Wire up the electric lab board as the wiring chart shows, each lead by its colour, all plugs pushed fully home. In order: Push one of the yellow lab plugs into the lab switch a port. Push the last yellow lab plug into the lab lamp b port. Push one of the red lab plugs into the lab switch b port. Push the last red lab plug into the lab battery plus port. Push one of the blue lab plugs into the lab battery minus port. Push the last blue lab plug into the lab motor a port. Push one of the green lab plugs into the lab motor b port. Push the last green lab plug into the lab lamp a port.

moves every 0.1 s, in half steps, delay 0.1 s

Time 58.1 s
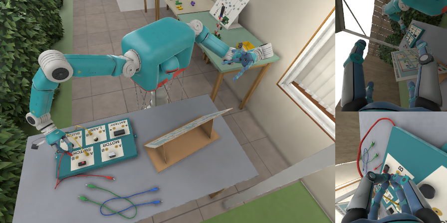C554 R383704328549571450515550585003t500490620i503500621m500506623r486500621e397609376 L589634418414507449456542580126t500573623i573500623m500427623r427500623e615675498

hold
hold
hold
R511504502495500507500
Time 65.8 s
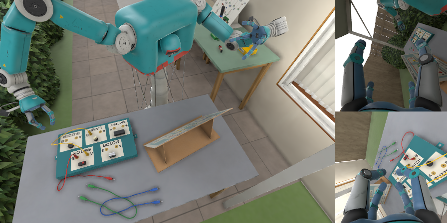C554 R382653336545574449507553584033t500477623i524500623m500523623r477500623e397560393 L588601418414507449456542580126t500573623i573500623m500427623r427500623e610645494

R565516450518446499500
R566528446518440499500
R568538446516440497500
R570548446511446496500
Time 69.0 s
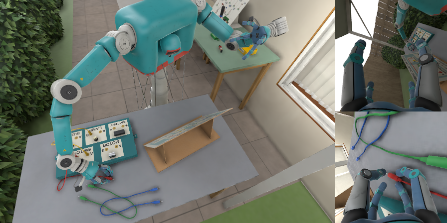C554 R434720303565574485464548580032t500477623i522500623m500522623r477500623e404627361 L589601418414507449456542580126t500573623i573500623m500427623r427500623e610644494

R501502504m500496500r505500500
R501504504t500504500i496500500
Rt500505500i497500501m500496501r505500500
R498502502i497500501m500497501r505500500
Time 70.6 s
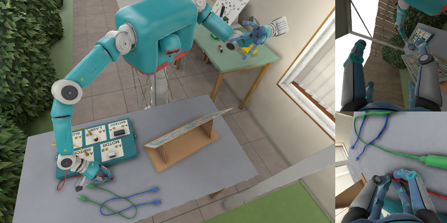C554 R434720303565574485464548580008t500493624i516500622m500515622r493500625e404628361 L589601418414507449456542580126t500573623i573500623m500427623r427500623e610644494

R500490502t500524480i468500476m500468475r534500468
R499470504t500522482m500469476r533500469
R499446506t500518485i473500480m500473480r530500473
R500428514504498499500t500513491i479500487m500478487r525500481
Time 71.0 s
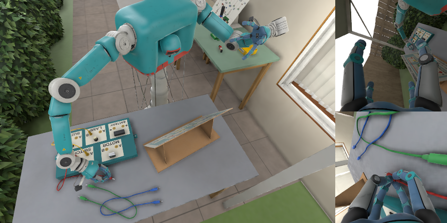C554 R434717304566574485464547581002t500497620i513500621m500513621r494500623e403625361 L589601417414507449456542580126t500573623i573500623m500427623r427500623e610645494

R505412528520492497500
R507402541538486496500m500478486
R507406552552482497500t500514490i477500485m500477484r526500479
R508418559559478502500t500517487i474500481m500474481r529500475
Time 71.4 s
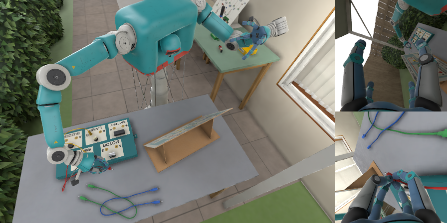C554 R435698311567574504460533586002t500497621i513500621m500513622r494500623e400610362 L589601418414507449456542580126t500573623i573500623m500427623r427500623e610644494

R509430563560474508500t500519485i471500478m500471477r531500471
R509438565560472516500t500520484i470500476m500470476r533500469
R512446569559468524500i470500477e529496481
R514452569554466531500r532500470
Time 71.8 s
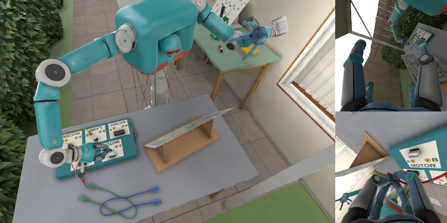C554 R437684325557568547444491582001t500498620i513500621m500512621r494500622e403605360 L589601418414507449456542580126t500573623i573500623m500427623r427500623e610644494

R514458569547464537500
R514464569540462544500 L498496502
R513470567529458550500
R515476566519456554500
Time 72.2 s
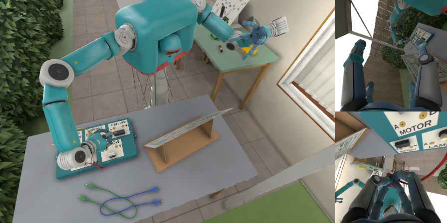C554 R439675341521558578434449556001t500498620i513500621m500512621r494500622e408604357 L588601418414507449456542580126t500573623i573500623m500427623r427500623e610645494

R515482566507456556500
R513486565493456556500
R513490563480458552500
R512496561470458548500
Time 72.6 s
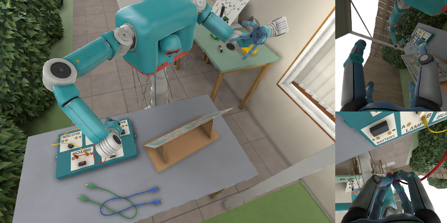C554 R442672355471555578447423535001t500498620i513500621m500513621r494500622e413602354 L589601418414507449456542580126t500573623i573500623m500427623r427500623e610645494

R512504559456460542500
R512510557447464533500
R509518553439468525500t500514489i477500484m500476483r527500478
R506528548436472515500t500513491i479500486m500478486r525500481e532508484
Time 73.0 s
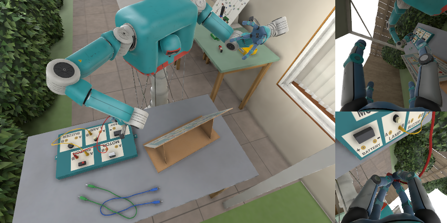C554 R444675367433564538458425551001t500498620i513500621m500513621r494500623e418602352 L589601418414507449456542580126t500573623i573500623m500427623r427500623e610645494

R505544542436478503500e538520483
R504562536440484496500e542546483
R502588526463492496500
R502604514
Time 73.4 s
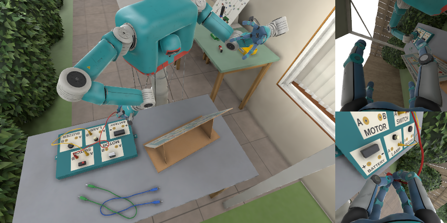C554 R445689374430571502451450571001t500497620i513500621m500513621r494500623e427611348 L589601418414507449456542580126t500573623i573500623m500427623r427500623e610644494

R501592506t500514490i477500485m500477485r526500479
R500564502t500516487i474500481m500474481r529500475
R498530502500500498500t500518485i471500478m500471478r532500471
Rt500517487i473500480m500473480r530500474
